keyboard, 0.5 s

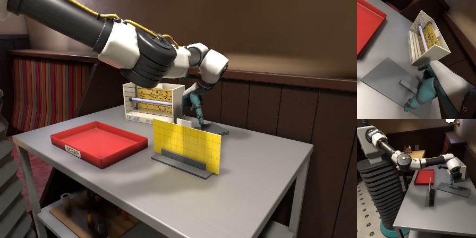R 44 291 877, 0 100 0, -51 0 86, 71, tips 15 -12 123, 16 106 124, 6 44 77, -10 40 66, -22 39 60. Base. Camera 367, -1 32 95, 100 2 0

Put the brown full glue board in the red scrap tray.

> a1 r22 w3 i2 q2 l2 x15 thumb 0 11 1 index -1 -18 2 middle 0 1 -2
